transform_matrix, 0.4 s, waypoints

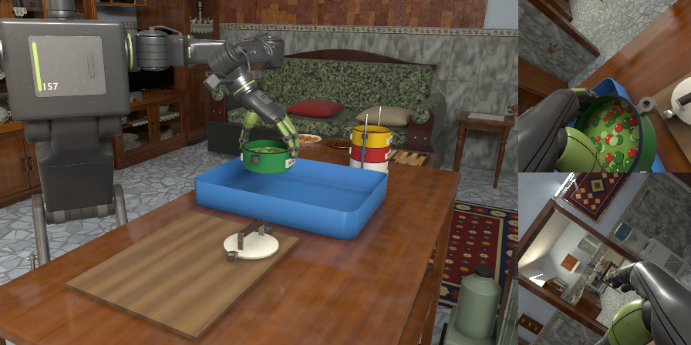R 467 -174 385, 19 97 14, 98 -20 7, 96, tips 15 -12 123, 21 106 124, 4 106 125, -13 107 122, -28 104 102. L 418 387 180, -8 6 -100, -76 -65 2, 96, tips 15 11 123, 22 -114 118, 4 -112 124, -13 -107 121, -28 -104 102. Base. Camera 1311 -52 459, -86 41 -32, 42 91 2
right matrix: -0.092 0.978 0.186 0.467 -0.120 -0.196 0.973 -0.174 0.989 0.067 0.135 0.385; gripper: 0.096; thumb: 0.015 -0.012 0.123; index: 0.021 0.106 0.124; middle: 0.004 0.106 0.125; ring: -0.013 0.107 0.122; little: -0.028 0.104 0.102
left matrix: 0.650 -0.757 -0.075 0.418 -0.754 -0.654 0.061 0.387 -0.096 0.017 -0.995 0.180; gripper: 0.096; thumb: 0.015 0.011 0.123; index: 0.022 -0.114 0.118; middle: 0.004 -0.112 0.124; ring: -0.013 -0.107 0.121; little: -0.028 -0.104 0.102
base: 0.000 0.000 0.000

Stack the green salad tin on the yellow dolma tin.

right matrix: -0.092 0.978 0.186 0.467 -0.121 -0.197 0.973 -0.174 0.988 0.067 0.136 0.386
left matrix: 0.630 -0.774 -0.067 0.379 -0.772 -0.633 0.058 0.481 -0.087 0.016 -0.996 0.209; gripper: 0.095; thumb: 0.011 -0.016 0.125; index: 0.019 -0.093 0.124; middle: 0.006 -0.089 0.126; ring: -0.011 -0.099 0.123
